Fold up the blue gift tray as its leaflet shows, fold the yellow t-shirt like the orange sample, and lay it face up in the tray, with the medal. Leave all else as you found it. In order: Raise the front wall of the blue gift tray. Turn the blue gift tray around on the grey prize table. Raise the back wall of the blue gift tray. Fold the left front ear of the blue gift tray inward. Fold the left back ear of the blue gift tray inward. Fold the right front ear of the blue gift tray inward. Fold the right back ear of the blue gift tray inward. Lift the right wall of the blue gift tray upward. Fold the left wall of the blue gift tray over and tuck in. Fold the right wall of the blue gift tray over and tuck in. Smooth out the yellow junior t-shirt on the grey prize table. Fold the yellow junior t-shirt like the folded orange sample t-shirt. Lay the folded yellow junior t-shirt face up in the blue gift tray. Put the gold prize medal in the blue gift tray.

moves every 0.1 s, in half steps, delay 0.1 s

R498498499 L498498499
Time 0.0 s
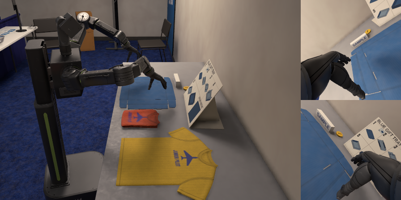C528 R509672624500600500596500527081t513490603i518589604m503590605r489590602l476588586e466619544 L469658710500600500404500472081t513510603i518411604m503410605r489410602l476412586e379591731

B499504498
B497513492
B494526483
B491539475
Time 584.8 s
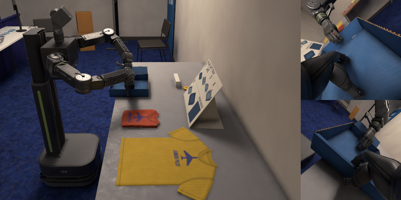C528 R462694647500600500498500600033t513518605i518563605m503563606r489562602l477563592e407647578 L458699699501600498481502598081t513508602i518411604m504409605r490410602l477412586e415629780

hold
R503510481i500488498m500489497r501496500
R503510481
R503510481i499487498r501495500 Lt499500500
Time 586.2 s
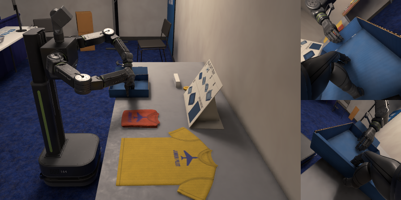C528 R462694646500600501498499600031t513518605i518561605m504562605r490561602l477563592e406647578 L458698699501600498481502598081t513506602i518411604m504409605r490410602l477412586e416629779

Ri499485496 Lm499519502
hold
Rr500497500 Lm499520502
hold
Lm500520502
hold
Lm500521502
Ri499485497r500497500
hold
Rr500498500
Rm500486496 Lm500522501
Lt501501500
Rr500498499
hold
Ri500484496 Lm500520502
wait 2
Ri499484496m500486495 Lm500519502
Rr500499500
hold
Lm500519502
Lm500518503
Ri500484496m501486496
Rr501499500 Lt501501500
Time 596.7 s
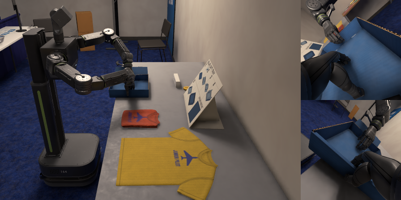C528 R462695647500600500499500600020t513528603i518560605m503560605r490559602l477557592e407647579 L458698699501600498481502598081t514507602i518411604m503412605r490410602l477412586e415629779

R501518498r500499500
Ri500496499 Lm499511503
Rt501506499i500494499m500498500 Lm499510503
Rt502512497i500491499m500496500
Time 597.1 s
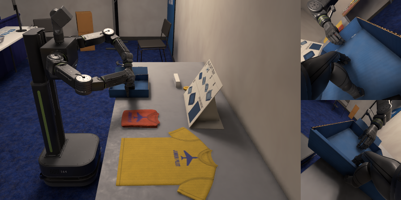C528 R462697648500600499499501600022t513526602i518561605m503561605r490560602l477557592e407648579 L458698699501600498481502598081t514506603i518411604m503411605r490410602l477412586e415629779

Rt502514495i500490498m500495499r500498499 L498524506
Rt502513496
Rt501510496i499491498m500496499
Rt501508498i499492499r500499500
Rt501507498i500493499m500497500 Lm500510502
hold
Rt502513495i500490498m500495499
Rt503525489i499484496m501492498r500497500
R501508498t504530485i499480494m501490497r500496499 Lm499509503
R500508500t504530484i499479494m500488497l500499500
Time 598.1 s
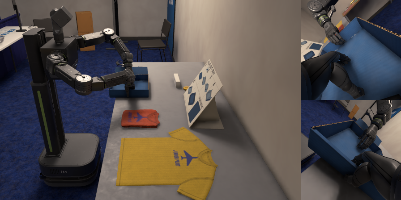C528 R462697648500600500499500600020t513528602i518560605m503561605r490560602l477557592e407648579 L458698699501600498481502598081t514506603i518411604m503411605r490410602l477412586e415629780

R500508500497498500500t504530484i499478494r500495499l500498500
R500508500r500496499
Rt505531483
R501508498 Lm500508502
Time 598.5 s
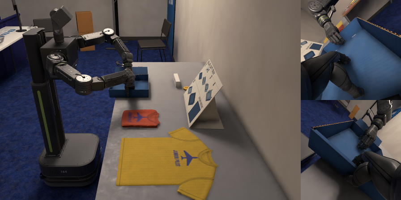C528 R462697648500600499498501600019t513528603i517559605m503560605r489559602l477556592e408648579 L458698699501600498481503598081t514506603i518411604m503411606r490410602l477412586e415629780

R500506497
R501506496
hold
R501506496
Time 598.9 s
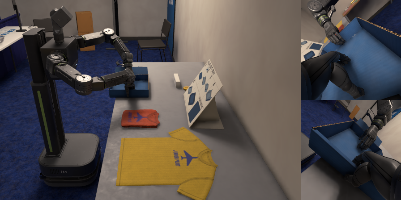C528 R462697647500600499498501600019t513528603i517560605m503560605r489559602l477556592e407648579 L458698699501600498481502598081t514506603i518411604m504411605r490410602l477412586e415629780

R499504494 Lm499507502
hold
R501504493i500479493l500498500
hold
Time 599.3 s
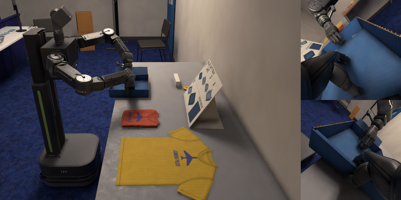C528 R462696647500600499498501600019t513529603i517560606m503560605r489559602l477556592e407648579 L458698699501600498481502598081t514506603i518411604m504411605r490410602l477412586e415629780

hold
hold
hold
hold
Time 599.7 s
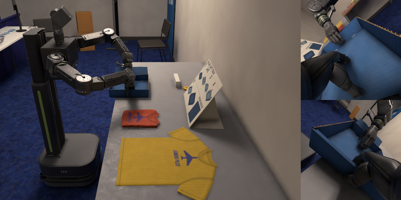C528 R462696647500600499498501600018t513530602i517560605m503560605r489559602l477556592e407648579 L458698699501600498481502598081t514505603i518411604m504410605r490410602l477412586e415629780

hold
hold
hold
hold
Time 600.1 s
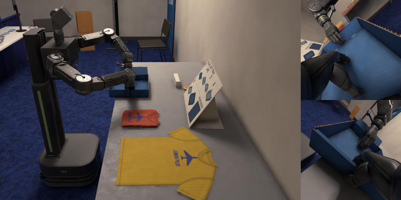C528 R462696647500600499498501600017t513530602i517559605m503560605r489559602l477556592e407648579 L458698699501600498481502598081t514506603i518411604m504411605r490410602l477412586e415629780

hold
hold
Lm498507502
hold
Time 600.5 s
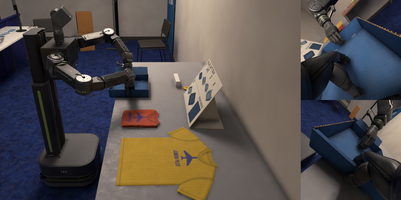C528 R462696647500600499498501600017t513530602i517559605m503560605r489559602l477555592e407648579 L458698699501600498481502598081t514506603i518411604m504411605r490410602l477412586e415629780

Rt504529484m501488496r501497500l499498500
Lm498507503
hold
Rr500496500l500499500
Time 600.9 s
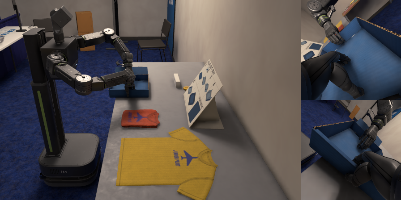C528 R462696647500600499498501600017t513530602i518559605m503559605r490559602l476555592e407648579 L458698699501600498481502598081t514505603i518411604m503411605r490410602l477412586e415629780

hold
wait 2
Rr500495499 Lm499506502
hold
hold
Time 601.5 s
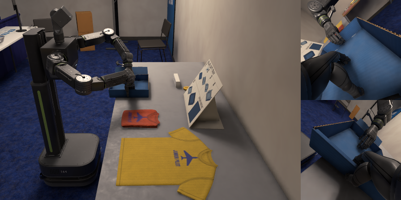C528 R462697647500600499498501600016t513530602i518559605m503559605r489559603l476555592e407648579 L458698699501600498481502598081t514505603i518411604m503411606r490410602l477412586e415629780

hold
hold
hold
hold
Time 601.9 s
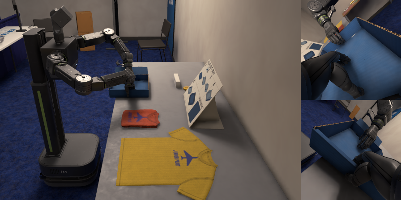C528 R462697647500600499498501600016t513530602i518559605m503559605r489558603l476555592e407648579 L458698699501600498481502598081t514505603i518411604m503411605r490410602l477412586e415629780

hold
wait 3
Lm499506501
hold
hold
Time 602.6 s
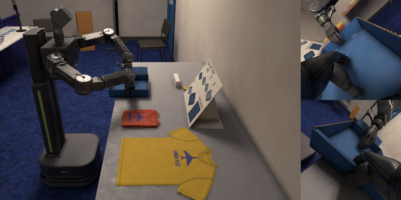C528 R462697647500600499498501600016t513530602i518559605m503559605r489558603l476555592e407648579 L458698699501600498481502598081t514506603i518411604m503411605r490410602l477412586e415629780

hold
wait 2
Lm499505503
hold
hold
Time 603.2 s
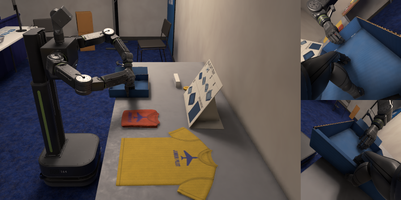C528 R462697647500600499498501600015t513531602i518558605m503559605r489558603l476555592e407648579 L458698699501600498481502598081t514505603i518411604m503410605r490410602l477412586e415629780

hold
hold
hold
hold
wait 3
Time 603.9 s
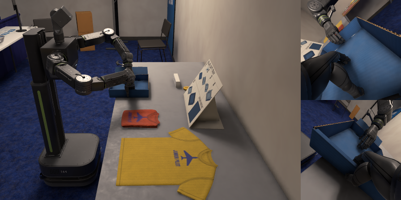C528 R462697647500600499498501600015t513531602i518558605m503559605r489558602l476555592e407648579 L458698699501600498481502598081t514505603i518411604m503410605r490410602l477412586e415629780

hold
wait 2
R500504497502502501500
R500504497504502501500
R501502496507500501500
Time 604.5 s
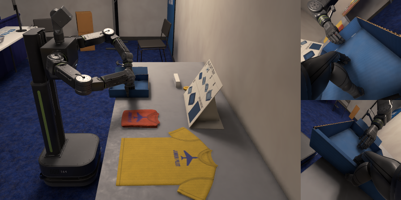C528 R462697647500600500498500600015t513531602i518558605m503558605r489558602l476555592e407648579 L458698699501600498481502598081t514505603i518411604m503410605r490410602l477412586e415629780

R501502496507500501500
R501502496507500501500t504530482i499478493m501487496l501495499
R501502496507502501500e492500494
R501502496507502501500
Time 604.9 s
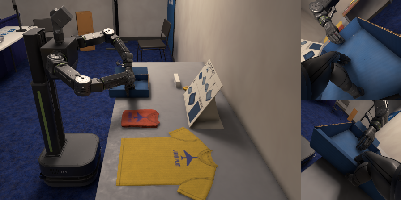C528 R462697647500600505498495600013t513532602i517557605m504557605r489557602l476554592e406649578 L458698699501600498481502598081t514505603i518411604m503410605r490410602l477412586e415629780

R501500496507502501500
R501500496507502501500
R501500496507502501500
R501500496508500499500 Lm498505502
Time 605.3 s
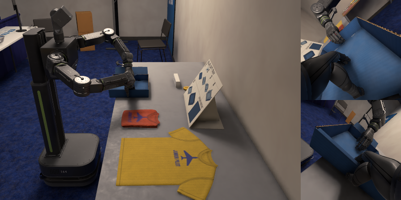C528 R462697646499600509498491600010t513533601i517555605m504556605r489556602l476554592e405649577 L458698699501600498481502598081t514506603i518411604m503411605r490410602l477412586e415629780

R501500496508500499500t505528484m500490496r500496499l500496499
R501498496508502499500
R500498497507502501500
R501498498507502501500
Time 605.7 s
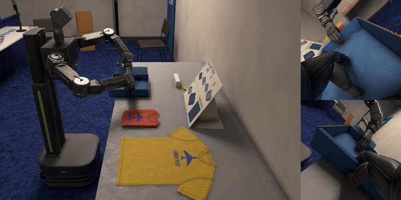C528 R462697646499599514498486599007t513535601i516554605m503555605r489555602l476554592e404651576 L458698699501600498481502598081t514506603i518411604m503411605r490410602l477412586e415629780

R501498498508502499500
R501498498508502499500l501495499
R501496498508500499500 Lm498504502
Rt505526484i500482493m500491497r501496499l501495499
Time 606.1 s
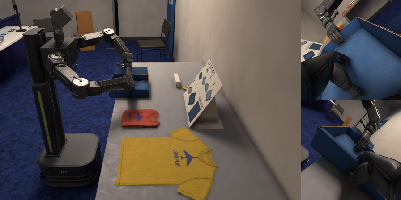C528 R462697646499598518498482598003t513536601i516552605m503552604r489554602l476554592e403652576 L458698699501600498481502598081t514506603i518411604m503411605r490410602l477412586e415629780

hold
hold
Lm499503502
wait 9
Lm498502502
hold
hold
hold
hold
Rt504526485i502482492r499497499l501495499
hold
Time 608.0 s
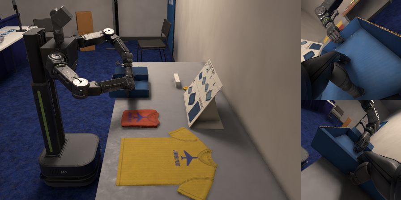C528 R462697646499598520498480598003t513536601i515551605m503552605r490553602l476553592e403652576 L458698699501600498481502598081t514506603i518411604m503410605r490410602l477412586e415629780

hold
R500498500
Ri500483493
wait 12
Lm499501502
hold
hold
hold
hold
hold
hold
hold
hold
hold
hold
Lm498501502
hold
hold
Rl502494499
hold
hold
hold
hold
hold
hold
Rt504525486
hold
R502498501498502499500 Lm498501501
R500498503493504499500
